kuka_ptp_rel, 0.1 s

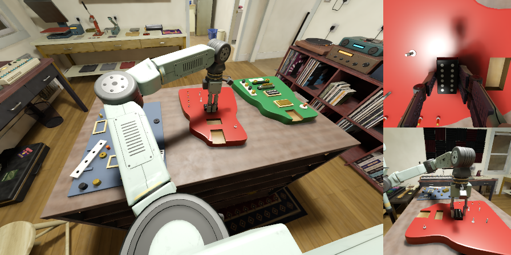R joints -21 108 86 90 72 94 29, 710 -236 61, 0 0 -100, -99 16 0, 44. Torso joints 618. Base. Head -14 48. Camera 233 -19 466, 65 -16 -74, -24 -97 0

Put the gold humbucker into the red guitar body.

PTP_REL {A1 0.07, A2 0.12, A3 -0.11, A4 -0.15, A5 -0.12, A6 0.14, A7 0.03}
GRIP(51.4)
